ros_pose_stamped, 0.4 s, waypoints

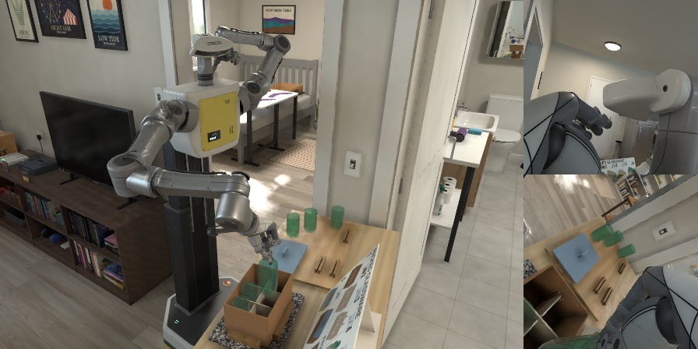R 672 -365 246, 38 12 -92, -32 95 -1, 0, tips 17 43 134, 18 55 136, 7 48 68, -11 47 60. L 52 90 679, 36 -80 -48, -88 -11 -47, 104, tips 9 10 133, 25 -112 135, 6 -113 135, -11 -113 131. Camera 1196 -1059 904, -57 71 -41, 78 63 0
right_pose: {position: {x: 0.6720, y: -0.3651, z: 0.2458}, orientation: {x: -0.162, y: 0.966, z: 0.027, w: 0.200}}
right_gripper: {position: 0.0000}
right_thumb: {thumb_x: 0.0172, thumb_y: 0.0426, thumb_z: 0.1342}
right_index: {index_x: 0.0181, index_y: 0.0550, index_z: 0.1355}
right_middle: {middle_x: 0.0071, middle_y: 0.0485, middle_z: 0.0677}
right_ring: {ring_x: -0.0107, ring_y: 0.0466, ring_z: 0.0603}
left_pose: {position: {x: 0.0524, y: 0.0905, z: 0.6789}, orientation: {x: 0.565, y: -0.650, z: 0.487, w: 0.145}}
left_gripper: {position: 0.1037}
left_thumb: {thumb_x: 0.0088, thumb_y: 0.0100, thumb_z: 0.1331}
left_index: {index_x: 0.0249, index_y: -0.1124, index_z: 0.1349}
left_middle: {middle_x: 0.0065, middle_y: -0.1126, middle_z: 0.1353}
left_ring: {ring_x: -0.0114, ring_y: -0.1132, ring_z: 0.1313}

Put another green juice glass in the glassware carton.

right_pose: {position: {x: 0.6854, y: -0.4106, z: 0.2281}, orientation: {x: -0.152, y: 0.968, z: 0.022, w: 0.199}}
right_thumb: {thumb_x: 0.0222, thumb_y: 0.0755, thumb_z: 0.1172}
right_index: {index_x: 0.0241, index_y: 0.0239, index_z: 0.1185}
right_middle: {middle_x: 0.0071, middle_y: 0.0483, middle_z: 0.0676}
right_ring: {ring_x: -0.0107, ring_y: 0.0467, ring_z: 0.0603}
left_pose: {position: {x: 0.0526, y: 0.0904, z: 0.6788}, orientation: {x: 0.565, y: -0.650, z: 0.487, w: 0.145}}
left_thumb: {thumb_x: 0.0088, thumb_y: 0.0099, thumb_z: 0.1331}
left_middle: {middle_x: 0.0065, middle_y: -0.1125, middle_z: 0.1353}
